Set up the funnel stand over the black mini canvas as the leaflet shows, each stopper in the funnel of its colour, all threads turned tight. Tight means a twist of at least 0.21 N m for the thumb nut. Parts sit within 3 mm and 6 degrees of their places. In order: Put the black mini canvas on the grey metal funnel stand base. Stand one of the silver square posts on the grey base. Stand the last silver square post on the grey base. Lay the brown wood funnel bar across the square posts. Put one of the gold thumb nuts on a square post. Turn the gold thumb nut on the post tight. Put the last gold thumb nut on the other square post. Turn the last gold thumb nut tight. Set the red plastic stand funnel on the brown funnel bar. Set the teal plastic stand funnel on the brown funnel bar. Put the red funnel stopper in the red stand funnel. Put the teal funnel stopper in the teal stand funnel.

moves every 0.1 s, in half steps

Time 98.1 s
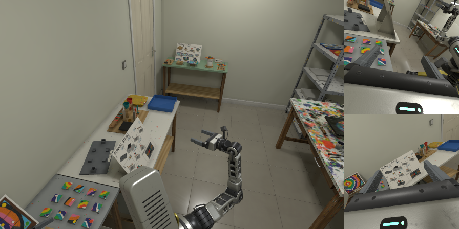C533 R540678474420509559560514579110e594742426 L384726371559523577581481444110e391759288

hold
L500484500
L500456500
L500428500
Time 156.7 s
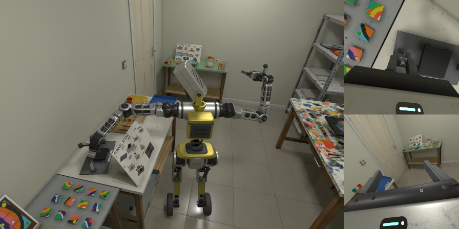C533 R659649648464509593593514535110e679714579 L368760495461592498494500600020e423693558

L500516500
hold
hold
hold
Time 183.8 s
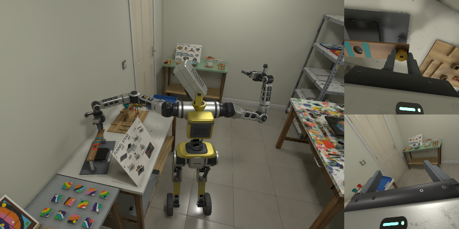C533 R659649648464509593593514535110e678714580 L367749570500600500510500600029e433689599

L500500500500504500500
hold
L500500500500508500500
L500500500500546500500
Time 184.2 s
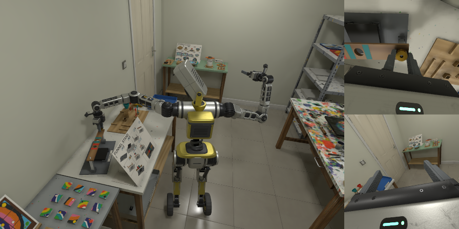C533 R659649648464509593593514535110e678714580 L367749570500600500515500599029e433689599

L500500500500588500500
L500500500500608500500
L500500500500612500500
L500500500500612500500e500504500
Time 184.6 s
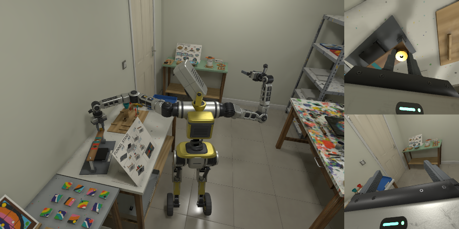C533 R659649648464509593593514535110e679714580 L367749570500600500578500562029e433688599

L500500500500612500500
L500500500500612500500
L500500500500612500500
L500500500500612500500
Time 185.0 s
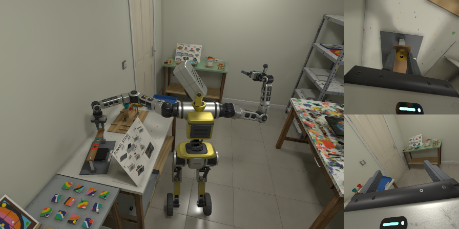C533 R659649648464509593593514535110e679713579 L367749570500600500599500484029e433688599

L500500500500598500511
L500500500500520500500
L500500500500436500500
L500500500500396500500
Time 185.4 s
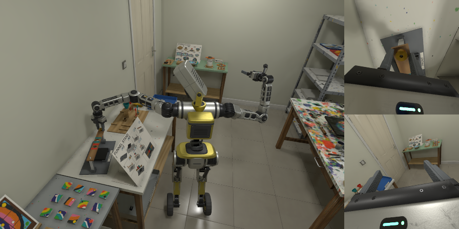C533 R659649648464509593593514535110e679714579 L367749570500600500591500459040e433687599

L500500500500388500500
L500500500500388500500
L500500500500388500500
L500500500500388500500
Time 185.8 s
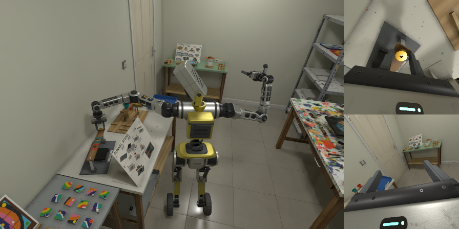C533 R659649648464509593593514535110e679714579 L367749570500600500588500548040e433688599

L500500500500388500500
L500500500500388500500
L500500500500386500500e500512502
L500500500500386500500
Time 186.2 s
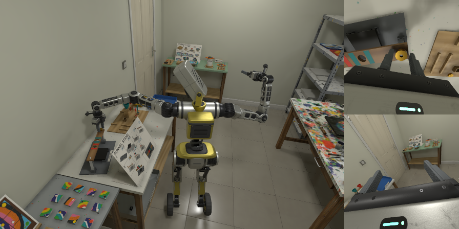C533 R659649648464509593593514535110e679713579 L367749570500600500523500597040e433689599

L500500500500388500500
L500500500500388500500
L500500500498388500500
L500500500498388500500
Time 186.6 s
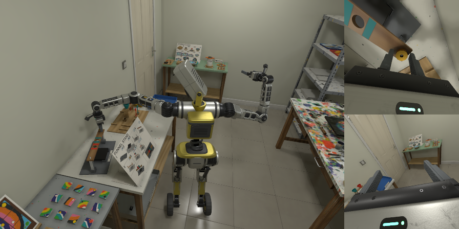C533 R659649648464509593593514535110e679714580 L367749570500600500452500588040e433690599

L500500500500388500500
L500500500500388500500
L500500500500388500500
L500500500500388500500
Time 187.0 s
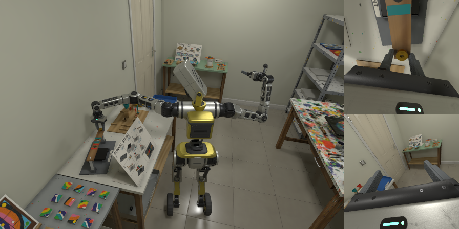C533 R659649648464509593593514535110e679714580 L367749570500600500401500513040e433690599

L500500500500388502500
L500500500500388500500e502508502
L500500500500388500500
L500500500500388500500
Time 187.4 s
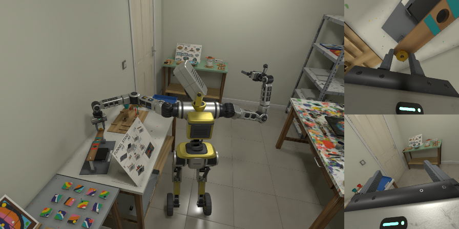C533 R659649648464509593593514535110e679714579 L367749570500600500417500444040e433691599

L500498500500388500500
L500500500500386500500
L500500500500402500480
L500500500500480500500
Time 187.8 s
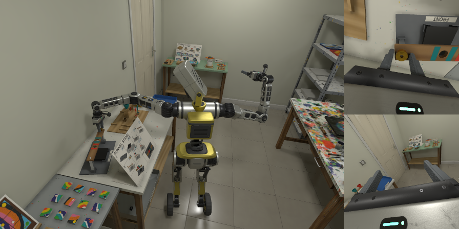C533 R659649648464509593593514535110e679713579 L367749570500600500493500400030e433691599

L500500500500564500500
L500500500500604500500
L500500500500612500500e500506502
L500500500500614500492
